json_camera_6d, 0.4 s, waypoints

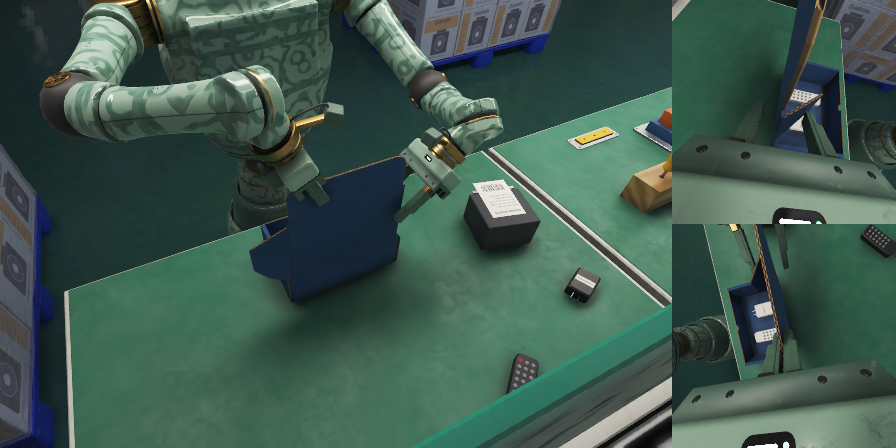R -27 -46 671, 39 48 79, 43 67 -61, 2. L 104 -36 786, -69 68 25, -43 -65 62, 54. Base. Camera 1536, -1 -68 -73
{"right": {"position": [-0.027, -0.046, 0.671], "rotation": [0.818, -0.572, -0.054, 0.426, 0.667, -0.612], "gripper": 0.002}, "left": {"position": [0.104, -0.036, 0.786], "rotation": [-0.587, -0.323, -0.742, -0.429, -0.654, 0.623], "gripper": 0.054}, "base": [0.000, 0.000, 0.000]}

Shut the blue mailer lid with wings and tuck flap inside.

{"right": {"position": [-0.026, -0.046, 0.671], "rotation": [0.818, -0.572, -0.058, 0.423, 0.668, -0.612], "gripper": 0.000}, "left": {"position": [0.103, -0.035, 0.786], "rotation": [-0.587, -0.322, -0.743, -0.429, -0.654, 0.623], "gripper": 0.014}, "base": [0.000, 0.000, 0.000]}
